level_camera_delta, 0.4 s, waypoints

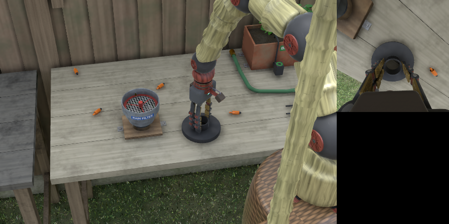R 113 1274 1308, 1 100 0, 67 -1 74, 54. Camera 1316, 0 68 73, 100 1 0

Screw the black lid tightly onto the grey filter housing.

R489427501500459500486
